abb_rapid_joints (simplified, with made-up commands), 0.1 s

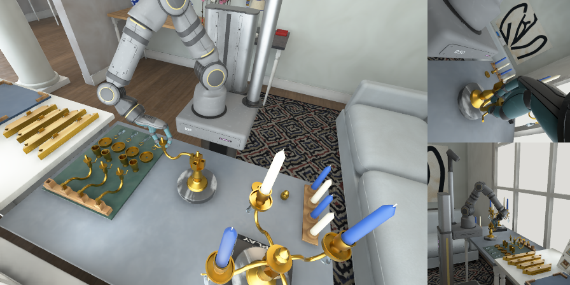R joints 49 22 12 122 34 75 -165, 318 -85 168, 16 26 -95, -23 95 22, 9, tips 13 29 105, 20 47 105, 4 54 106. Torso joints 572. Base. Camera 721 212 656, -69 -20 -70, -34 94 7
MoveAbsJ [49.5,21.9,11.5,121.8,34.0,75.2,-164.8], v10, fine, tool0;
g_MoveTo 8.9;
Set_thumb [13.3,28.7,104.9];
Set_index [19.7,46.8,104.7];
Set_middle [4.5,53.6,105.8];
Set_torso [572.1];
Set_base [0.0,0.0,0.0];

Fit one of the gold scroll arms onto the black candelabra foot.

MoveAbsJ [49.5,22.0,11.5,121.7,34.1,75.2,-164.8], v10, fine, tool0;
g_MoveTo 11.7;
Set_thumb [13.3,27.7,104.9];
Set_index [19.7,49.8,104.7];
Set_middle [4.5,55.0,105.7];
Set_base [0.0,-0.1,0.0];
